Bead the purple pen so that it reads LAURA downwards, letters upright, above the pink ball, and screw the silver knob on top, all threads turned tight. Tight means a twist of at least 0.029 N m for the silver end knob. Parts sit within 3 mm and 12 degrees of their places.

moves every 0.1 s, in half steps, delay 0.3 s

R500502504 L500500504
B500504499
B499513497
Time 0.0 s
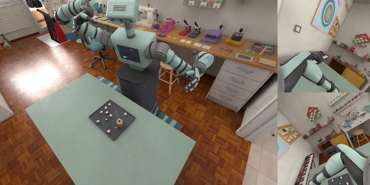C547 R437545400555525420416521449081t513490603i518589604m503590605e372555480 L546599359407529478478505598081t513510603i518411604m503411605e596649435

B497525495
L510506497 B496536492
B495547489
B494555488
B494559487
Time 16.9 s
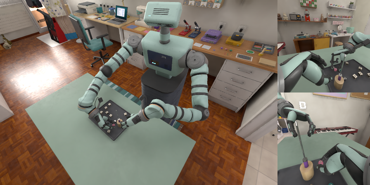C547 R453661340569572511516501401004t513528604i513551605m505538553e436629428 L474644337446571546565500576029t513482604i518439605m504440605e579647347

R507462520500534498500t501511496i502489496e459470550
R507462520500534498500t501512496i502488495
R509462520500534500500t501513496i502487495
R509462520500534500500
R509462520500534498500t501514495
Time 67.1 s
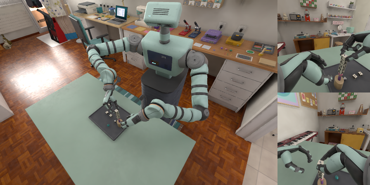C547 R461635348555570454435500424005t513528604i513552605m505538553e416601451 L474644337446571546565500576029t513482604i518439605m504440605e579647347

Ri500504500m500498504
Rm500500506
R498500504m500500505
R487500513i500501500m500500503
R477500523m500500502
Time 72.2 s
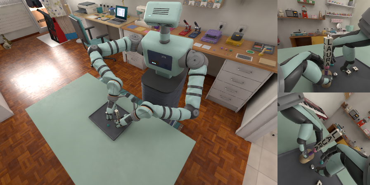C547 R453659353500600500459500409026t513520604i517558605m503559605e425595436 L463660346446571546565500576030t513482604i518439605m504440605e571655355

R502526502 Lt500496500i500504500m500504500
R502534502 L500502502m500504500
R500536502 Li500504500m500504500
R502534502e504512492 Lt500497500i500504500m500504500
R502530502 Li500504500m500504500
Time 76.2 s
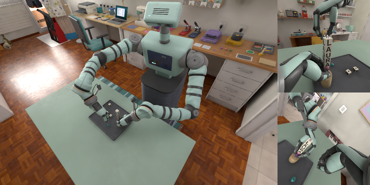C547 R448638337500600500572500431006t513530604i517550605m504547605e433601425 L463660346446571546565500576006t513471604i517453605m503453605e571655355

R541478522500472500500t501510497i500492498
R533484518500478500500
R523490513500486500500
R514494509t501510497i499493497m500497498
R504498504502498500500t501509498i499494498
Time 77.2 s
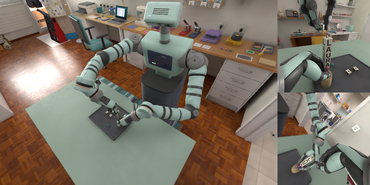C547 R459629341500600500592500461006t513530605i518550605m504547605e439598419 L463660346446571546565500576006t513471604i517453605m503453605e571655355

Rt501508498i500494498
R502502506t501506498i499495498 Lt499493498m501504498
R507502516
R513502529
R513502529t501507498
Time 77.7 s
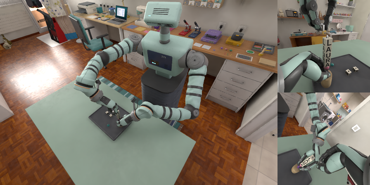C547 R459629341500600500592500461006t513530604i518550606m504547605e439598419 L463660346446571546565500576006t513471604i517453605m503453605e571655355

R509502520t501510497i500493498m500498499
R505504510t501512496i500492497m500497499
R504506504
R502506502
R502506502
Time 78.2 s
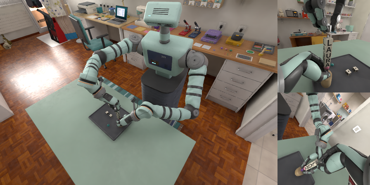C547 R461630346500600500592501461006t514530604i518550605m503547605e434599424 L463660346446571546565500576006t512471604i517453605m504453605e571655355

R502508504i499492497
R502508504
hold
hold
R502504502500546500500
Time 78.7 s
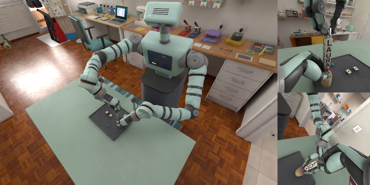C547 R462631346500600500592500461005t514530604i518550605m503546605e433600424 L463660346446571546565500576006t512471604i517453605m504453605e571655355

R502504502500594500500
R500504506498608500500
R502502506498610500500
R504502502498610500500
R504504502498608500500 Lt501491497i500505498m500505497
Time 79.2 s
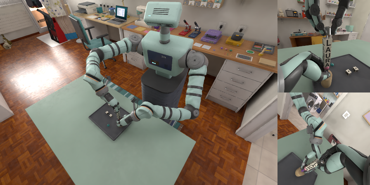C547 R462631346499600501565501424005t513530604i517549605m503547605e428598431 L463660346446571546565500576006t512471604i517453605m504453605e571655355

R504502502498608500500i500493498m500496498 Lt501490497i500506498m500506497
R504502500500610500500 Li500507498
R502502500500610502500
R502502500500610502500 Lt501491497
R502502500500610502500
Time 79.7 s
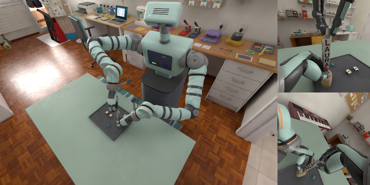C547 R462631347501600501468501405005t513530604i518549605m503547605e429581434 L463660346446571546565500576005t512471604i518453605m504453605e571655355

R502502500502604504500
R504502502502564504500 Lt501492498i499506498
R504502502500522502500t502510497i499494498m501496498 Lt501491497i499507497
hold
Rt501509497
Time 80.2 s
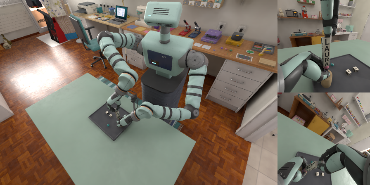C547 R462631346500600500403500474005t513531604i518549605m503547605e451569419 L463660346446571546565500576005t512470604i518453605m504452605e571655355

R502502502
R502494502
R500488504502492500500
R500492504500454500500 Lt501493498i500505498
R500498504500412500500 Lt501494498i500504498m500505498
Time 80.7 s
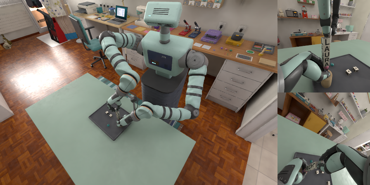C547 R462631346500600500402500478005t513530604i518549605m503546605e455568417 L463660346446571546565500576005t512470604i517453605m504453605e571655355

R500500506500394500500
R498500504500390498500
R498500504500388498500
R500500504498390500500
R500500502498390500500
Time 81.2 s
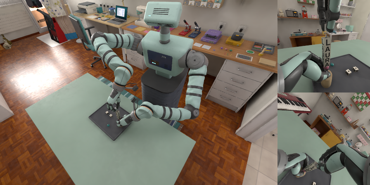C547 R463629347500600501436500423005t513530604i518549605m503546605e440572426 L463660346446571546565500576005t513471604i518453605m503453605e571655355

R498500502500390498500
R498500502500390498500
R500502500500390498500
R500502500500390498500
R502502500500396496500
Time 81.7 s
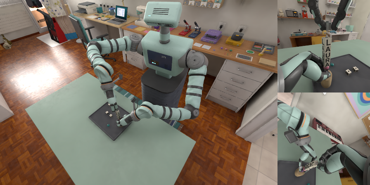C547 R462629347499600501525501403005t513530604i518549605m503546605e426589436 L463660346446571546565500576005t513471604i518453605m503453605e571655355

R504502502498434498500
hold
R502500504500496500500
hold
hold
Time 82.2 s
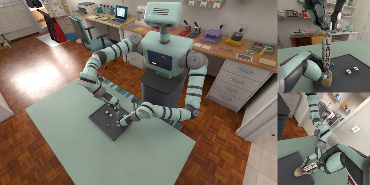C547 R462629346500600499592500460005t513530604i518549605m503546605e433600425 L463660346446571546565500576005t513471604i518453605m503453605e571655355

R506504502
R510504503
R508506502
R506506502
hold
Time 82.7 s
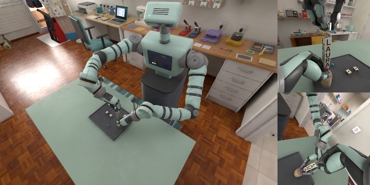C547 R462629346500600500592500461005t513530604i518549605m503546605e434600424 L463660346446571546565500576005t513471604i518453605m503453605e571655355

R502502504
hold
hold
hold
R502502504
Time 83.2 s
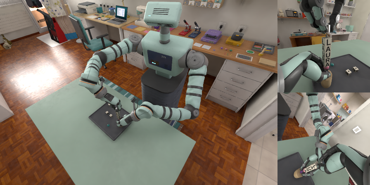C547 R463630346500600500592500461005t513530604i518549605m503546605e434600424 L463660346446571546565500576005t513471604i518453605m503453605e571655355

R502504504502502500500
R502504504 Lt499493498i500504499m500503499
R502504504500500500500
R500506504
R500506504
R502506502
R502506502
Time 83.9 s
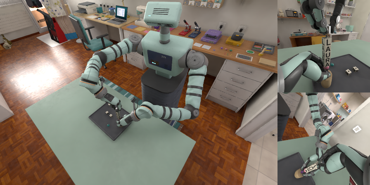C547 R463630347500600501592500460005t513530604i518549605m503546605e433601424 L463660346446571546565500576005t512471604i518453605m503453605e571655355

hold
hold
hold
hold
hold
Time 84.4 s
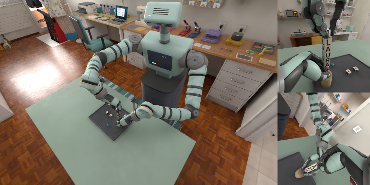C547 R463632347500600501592500460005t513530604i518549605m503546605e433601424 L463660346446571546565500576005t512471604i518454605m503453605e571655355

hold
R502498504
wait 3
R502500504500546502500
R502500504500594502500e453470556
R500498506498608500500
R502498504498610500500
R504500502498610500500
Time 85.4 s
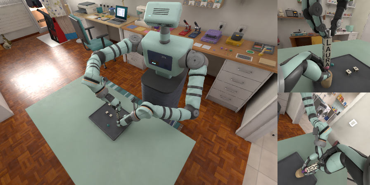C547 R463632347499600501585501448005t513530604i518549605m503546605e431601427 L463660346446571546565500576005t512471604i518454605m503453605e571655355

R504500502498610500500
R504500502498610500500
R504498500498610500500
R502498500498610502500
R502498500500610504500
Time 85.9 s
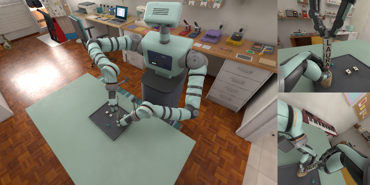C547 R463632347500600501488502401005t513530604i518549605m503546605e427584435 L463660346446571546565500576005t512471604i518454605m503453605e571655355

R502498500500610502500
R502498500500604502500
R502498502500566504500
Lt501493498i499504499m501504498
hold
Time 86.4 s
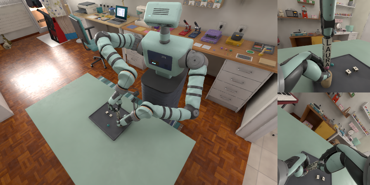C547 R464632347501600500408501460005t513530604i518549605m503546605e447570422 L463660346446571546565500576005t512471604i518454605m503453605e571655355

Lt501491497i499505498
Rt501508498i499495499m500497499 Lt501493498i499504498
R500500502500502500500t500503499i500498499m500499499
Rt500499500i500501500m500501500
Rt500499500i500501500m500502500 Lt500493498
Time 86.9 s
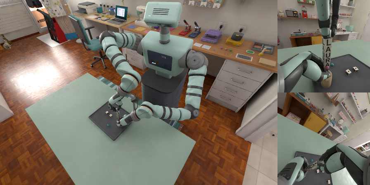C547 R464632347500600500402500478005t513530604i518549605m503546605e455568417 L463660346446571546565500576005t513471604i518454605m504453605e571655355

R502500504500490500500t500498500i500502500m500502500
R502500504500452500500t500498500i500502500m500503500
R500500504500412498500t500494500i500506500m500508500
R498502506500394498500i500506500m500508500e403536555
R498502506500390500500 Lt500491497i500505498
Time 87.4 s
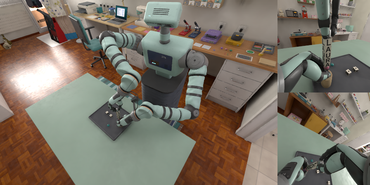C547 R464632346500600500404500471010t513527605i518552605m503548605e455568417 L463660346446571546565500576006t513471604i517453605m504453605e571655355

R500502504500390500500i500501500 Lt500493498i500504499m500503499
R498502502498390498500
R498502502498390498500
R498500502500390498500
R498500502500390498500
